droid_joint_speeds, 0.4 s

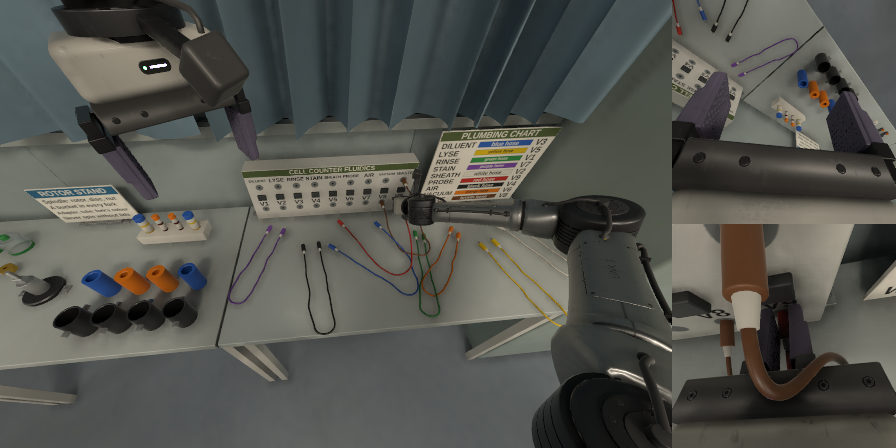R joints 74 82 -97 100 19 -48 -88, 529 -616 65, 68 -48 -55, -57 -82 0, 12. L joints 137 -1 -106 64 139 -98 62, 471 -76 477, 0 0 -100, 0 100 0, 94. Torso joints 257. Base. Camera 220 -51 605, 51 -44 -74, -65 -76 0

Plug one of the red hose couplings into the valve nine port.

[0.00, 0.00, 0.00, 0.00, 0.01, -0.01, 0.00, 0.71, 0.00, 0.00, 0.00, 0.00, 0.00, 0.00, 0.00, 0.00, 0.000, 0.000, 0.000, 0.000]
